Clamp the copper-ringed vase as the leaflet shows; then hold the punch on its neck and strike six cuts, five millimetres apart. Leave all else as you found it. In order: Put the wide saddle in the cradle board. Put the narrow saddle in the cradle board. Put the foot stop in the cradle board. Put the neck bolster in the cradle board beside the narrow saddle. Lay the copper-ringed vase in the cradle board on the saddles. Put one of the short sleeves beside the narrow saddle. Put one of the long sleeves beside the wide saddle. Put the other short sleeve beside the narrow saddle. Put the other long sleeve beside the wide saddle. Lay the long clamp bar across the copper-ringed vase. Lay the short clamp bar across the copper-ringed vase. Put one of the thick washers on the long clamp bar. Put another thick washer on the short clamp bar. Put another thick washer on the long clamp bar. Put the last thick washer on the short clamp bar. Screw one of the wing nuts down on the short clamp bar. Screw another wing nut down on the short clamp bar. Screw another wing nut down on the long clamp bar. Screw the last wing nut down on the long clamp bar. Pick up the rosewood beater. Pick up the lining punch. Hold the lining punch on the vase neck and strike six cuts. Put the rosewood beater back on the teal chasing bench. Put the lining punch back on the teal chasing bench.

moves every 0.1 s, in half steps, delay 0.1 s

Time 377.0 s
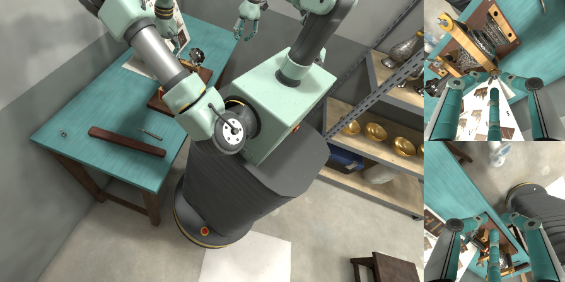C556 R557621479500600500510500400028t500478647i519511647m481511647e624580484 L476627430500600500447500415028t500522647i519489646m481489647e458548365

L501534496500524500500t500496500i497502500m504502500
L501522496t500495500i496502500m505503500
Lt500495500i496502500
L501500496500502500500t500500499i496502500m505503500
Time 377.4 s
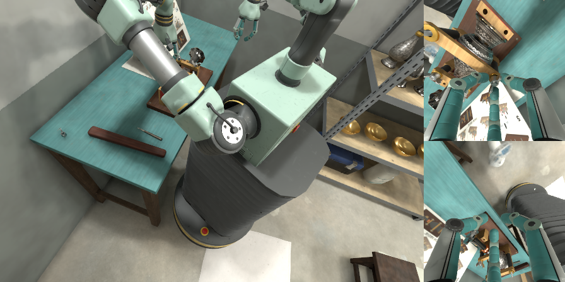C556 R557621479500600500510500400028t500478647i519511647m481511647e624580484 L476632430500600500435500424021t500518647i517491647m484491647e456552366

L501500496500506500500t500501500i496502500m506503500
L501498496501522498500i496502500m506503499
L501498496501546498500i496502500m507503499
L501498496500582500500i499500500m508503499
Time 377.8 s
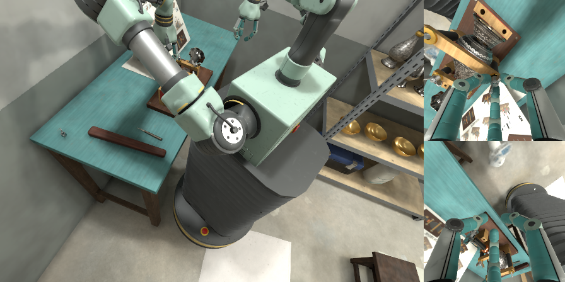C556 R557621479500600500510500400028t500478647i519511647m481511647e624580484 L476633430500600500430500428017t500519647i513492647m486494648e456552366

L501498496500614500500
L502500494500634500500i500500499m510502498
L502500494500642500500t500496498i494504497m510501495
L502500494500644500500t500491496i487508493m517505491
